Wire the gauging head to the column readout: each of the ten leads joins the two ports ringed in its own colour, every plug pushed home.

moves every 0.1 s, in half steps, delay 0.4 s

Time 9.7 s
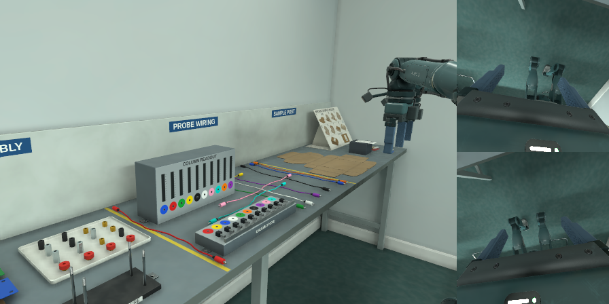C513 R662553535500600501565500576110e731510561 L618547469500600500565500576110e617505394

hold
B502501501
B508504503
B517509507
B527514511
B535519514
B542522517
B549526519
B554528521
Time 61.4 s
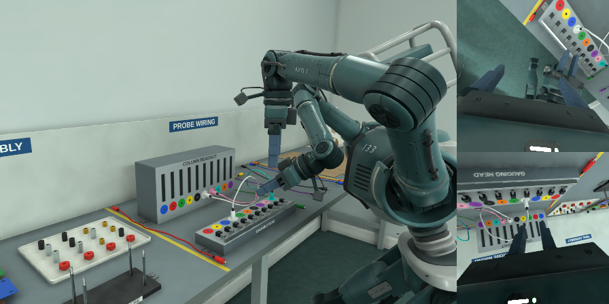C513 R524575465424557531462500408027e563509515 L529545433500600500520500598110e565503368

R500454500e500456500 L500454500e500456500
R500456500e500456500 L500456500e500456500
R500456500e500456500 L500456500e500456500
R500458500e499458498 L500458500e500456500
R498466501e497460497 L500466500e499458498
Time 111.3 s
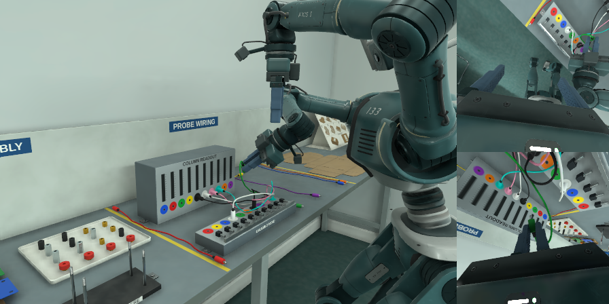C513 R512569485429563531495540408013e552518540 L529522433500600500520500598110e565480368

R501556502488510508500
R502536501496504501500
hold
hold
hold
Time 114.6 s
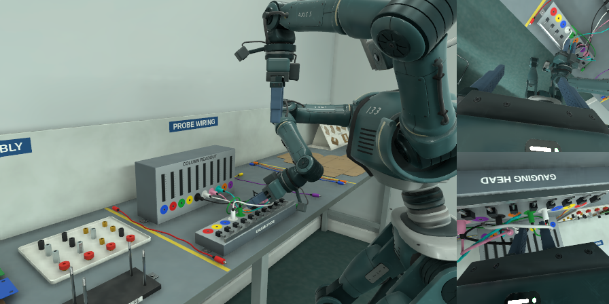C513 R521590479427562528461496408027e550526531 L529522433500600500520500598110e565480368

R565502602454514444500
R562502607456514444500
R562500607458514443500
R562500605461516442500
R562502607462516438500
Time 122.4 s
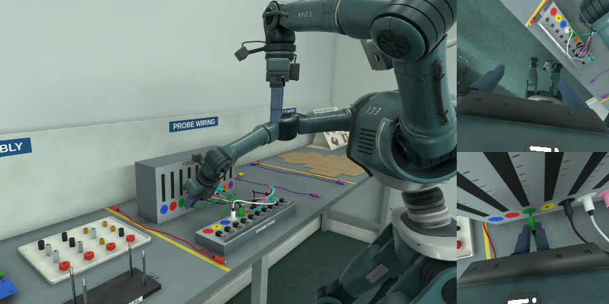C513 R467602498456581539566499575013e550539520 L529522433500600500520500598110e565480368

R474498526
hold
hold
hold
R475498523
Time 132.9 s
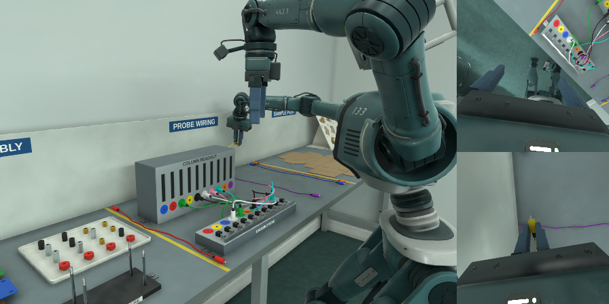C513 R512567624486597519589521459012e591524592 L518522428500600500520500598110e553480362

R487360522490468556500
R488362516495470557500
R492370488503470555500e519484503
R502386454512468551500
R515428419520472534500
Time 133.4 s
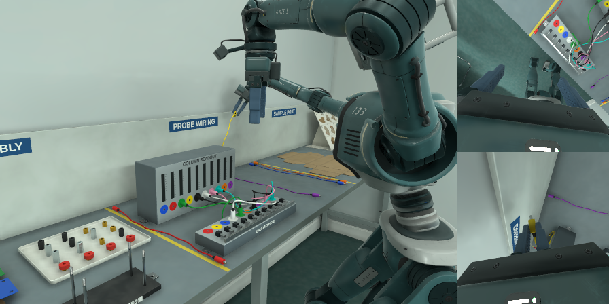C513 R509532629439579495579559481012e598520593 L518522428500600500520500598110e553480362

R523470394524476518500
R525492377527478509500
R525500371529478507500
R526500367528478505500
R526502368528480505500
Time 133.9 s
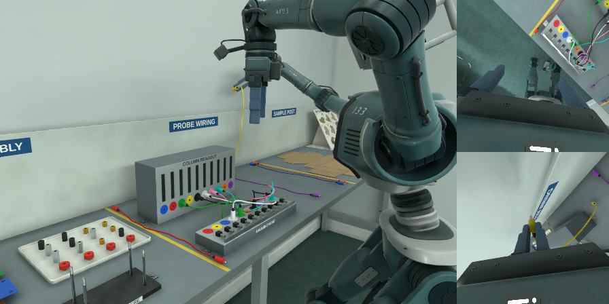C513 R510508615418554484554584507012e610521595 L518522428500600500520500598110e553480362

R526502368530480504500
R526502368530478504500
R526500368530478504500
R526502368530480504500
R517514373530482502500
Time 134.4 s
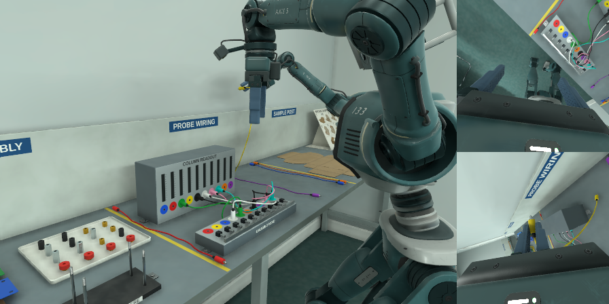C513 R517507582417554483544581539012e621525596 L518522428500600500520500598110e553480362

R504530377529484500500e451474497
R483556391525490493500e436468495
R463576409524496487500
R449594427521502484500
R442602439518506483500
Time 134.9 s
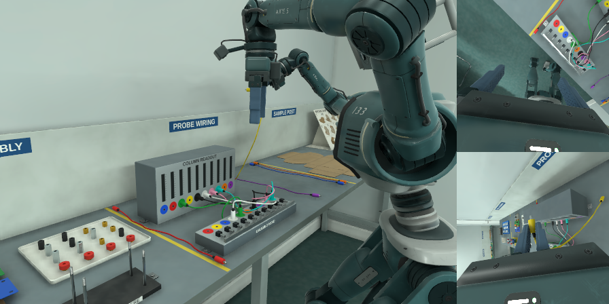C513 R522510548418556485534567566012e614522596 L518522428500600500520500598110e553480362

R441604443516506483500
R439602444518506483500
R439602444519508485500
R439600444517508485500
R441600443516508483500e398508428
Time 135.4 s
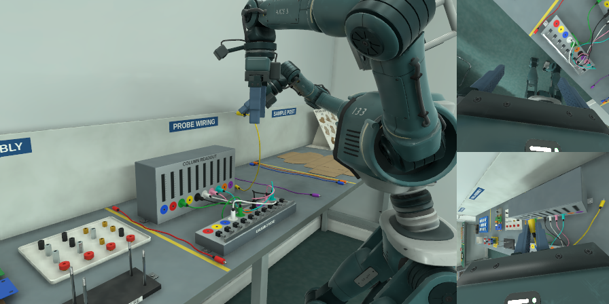C513 R509533529427568497542549576012e589516590 L518522428500600500520500598110e553480362

R440600446518508483500
R440600446519508485500
R440600446519506485500
R442600445519506485500
R445600449518508483500
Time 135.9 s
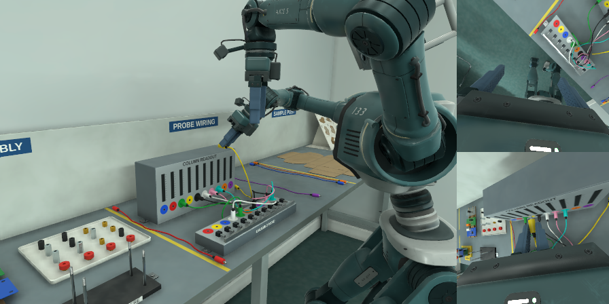C513 R493560514438577514554529579012e561518573 L518522428500600500520500598110e553480362

R460600467517508485500
R480596489515506486500
R490584503510504491500
R493566506505502495500
R495538505
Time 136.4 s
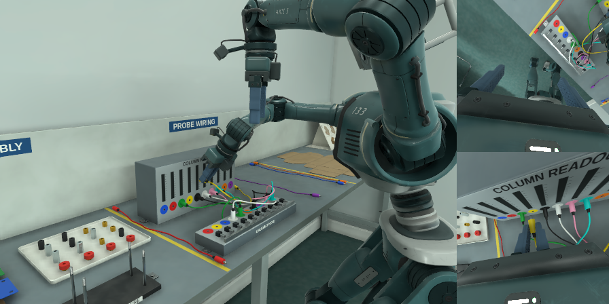C513 R479586501452582531562507578012e543528547 L518522428500600500520500598110e553480362

R499516504
R501502502
hold
hold
hold
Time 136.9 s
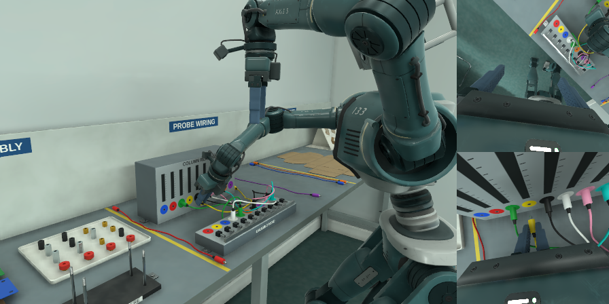C513 R477600501456582536564500577012e542535542 L518522428500600500520500598110e553480362

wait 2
R487502512500502500500
R473504522
R471504524500502500500
R478502518
R481500515
R479498516
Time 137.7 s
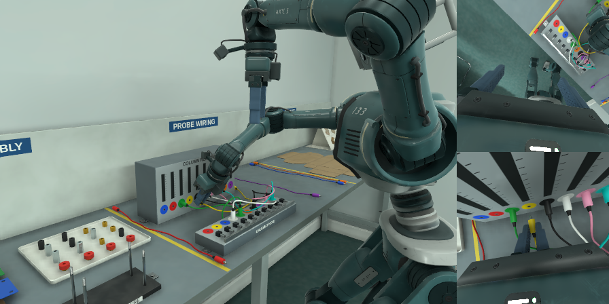C513 R475601504457583536564500577012e542536542 L518522428500600500520500598110e553480362

R476498519
R473498522
R478498518
hold
hold
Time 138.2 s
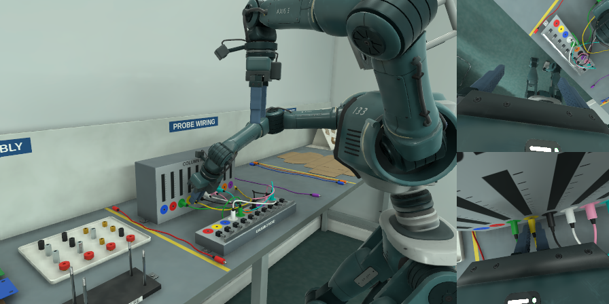C513 R471601507458583536565500576012e542536542 L518522428500600500520500598110e553480362

R488498509
R496498501504500507515
R498498501
hold
hold
R503496497
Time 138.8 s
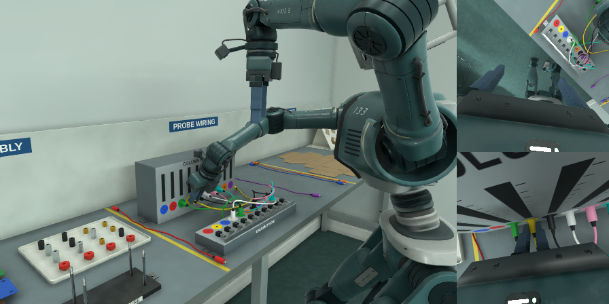C513 R471601507458584536564499576012e542536542 L518522428500600500520500598110e553480362

R513474488
R524446481
R526418481
R529408492
R544424532
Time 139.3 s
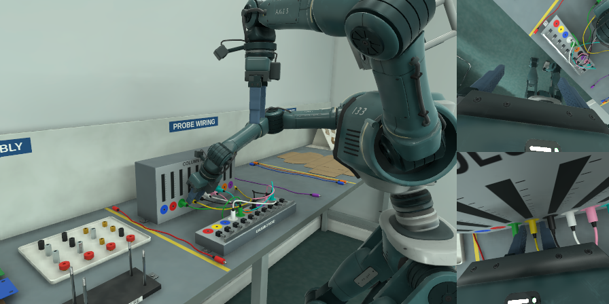C513 R471600507457582537564500576027e542535542 L518522428500600500520500598110e553480362

R565448571502500501500
R578468597502498501500
R584476602502498501500
R584480604502498501500
R584480602
